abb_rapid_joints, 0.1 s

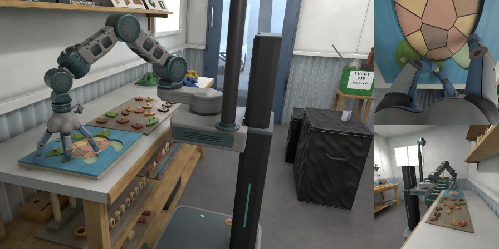R joints 3 -62 46 85 -1 49 -79, 461 382 844, 0 1 -100, -74 67 1, 6, tips 0 -12 156, 98 0 156, 0 13 156, -98 0 155. Torso joints 595. Base. Camera -183 1101 1309, 26 -89 -36, -96 -29 3
MoveAbsJ [3.2,-61.7,45.6,85.0,-0.7,48.8,-78.9], vmax, fine, tool0;
g_MoveTo 5.8;
Set_thumb [0.0,-12.1,156.3];
Set_index [97.6,0.0,155.6];
Set_middle [0.0,12.7,156.1];
Set_ring [-97.8,0.0,155.4];
Set_torso [594.9];
Set_base [0.0,0.0,0.0];

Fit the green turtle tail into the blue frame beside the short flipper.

MoveAbsJ [3.1,-61.6,45.7,85.0,-0.7,48.7,-78.9], vmax, fine, tool0;
g_MoveTo 0.0;
Set_thumb [0.0,-11.1,155.9];
Set_index [97.8,0.0,155.7];
Set_middle [0.0,10.8,155.2];
Set_ring [-97.4,0.0,155.6];
